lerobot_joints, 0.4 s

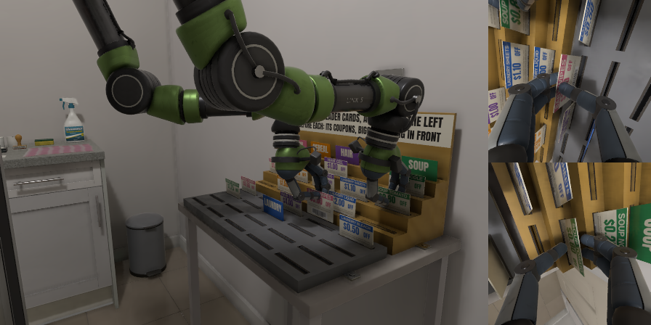R joints 2 22 69 10 -99 -1, 660 -198 82, 53 15 -83, 85 -10 52, 20, tips 0 -12 146, 12 25 147, -12 25 146. L joints -34 16 75 13 -93 33, 545 -88 68, 53 -15 -84, -85 -9 -52, 0, tips 0 -7 136, 12 -18 147, -12 -18 147. Torso joints 791. Base. Camera 23 -637 305, 50 84 -20, 86 -51 -1
{"right_j1.pos": 1.8, "right_j2.pos": 21.9, "right_j3.pos": 69.5, "right_j4.pos": 10.3, "right_j5.pos": -99.4, "right_j6.pos": -1.0, "right_grip.pos": 16, "right_thumb_x.pos": 0.0, "right_thumb_y.pos": -12.4, "right_thumb_z.pos": 145.6, "right_index_x.pos": 11.5, "right_index_y.pos": 24.8, "right_index_z.pos": 146.5, "right_middle_x.pos": -11.5, "right_middle_y.pos": 24.9, "right_middle_z.pos": 146.1, "left_j1.pos": -33.7, "left_j2.pos": 16.3, "left_j3.pos": 75.3, "left_j4.pos": 12.6, "left_j5.pos": -92.7, "left_j6.pos": 33.2, "left_grip.pos": 0, "left_thumb_x.pos": 0.0, "left_thumb_y.pos": -6.9, "left_thumb_z.pos": 136.4, "left_index_x.pos": 11.5, "left_index_y.pos": -18.2, "left_index_z.pos": 146.5, "left_middle_x.pos": -11.5, "left_middle_y.pos": -18.4, "left_middle_z.pos": 146.9, "t1.pos": 791.4, "forward.pos": 0.0, "left.pos": 0.0, "turn_left.pos": 0.0}

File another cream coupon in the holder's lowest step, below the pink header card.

{"right_j1.pos": 1.7, "right_j2.pos": 21.7, "right_j3.pos": 72.1, "right_j4.pos": 10.3, "right_j5.pos": -101.8, "right_j6.pos": -0.5, "right_grip.pos": 17, "right_thumb_x.pos": 0.0, "right_thumb_y.pos": -12.7, "right_thumb_z.pos": 145.8, "right_index_x.pos": 11.5, "right_index_y.pos": 25.1, "right_index_z.pos": 146.6, "right_middle_x.pos": -11.5, "right_middle_y.pos": 25.0, "right_middle_z.pos": 146.1, "left_j1.pos": -27.1, "left_j2.pos": 11.5, "left_j3.pos": 95.3, "left_j4.pos": 12.8, "left_j5.pos": -108.4, "left_j6.pos": 30.1, "left_grip.pos": 0, "left_thumb_x.pos": 0.0, "left_thumb_y.pos": -7.1, "left_thumb_z.pos": 136.6, "left_index_x.pos": 11.5, "left_index_y.pos": -13.7, "left_index_z.pos": 144.9, "left_middle_x.pos": -11.5, "left_middle_y.pos": -14.6, "left_middle_z.pos": 145.8, "t1.pos": 791.4, "forward.pos": -0.2, "left.pos": -0.1, "turn_left.pos": 0.0}
